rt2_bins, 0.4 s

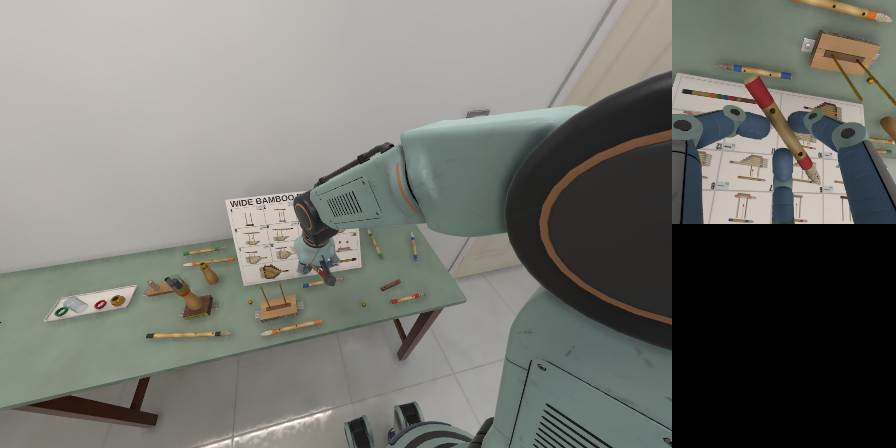R 415 176 201, 24 10 -97, 30 94 17, 21, tips 0 -21 132, 11 6 147, -19 10 132. Base. Camera 54 192 698, 70 -16 -70, -22 -98 0

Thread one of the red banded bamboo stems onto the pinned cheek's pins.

0 129 175 125 121 166 197 245 128 128 128 128 128 128 128 128 128 128 128 128
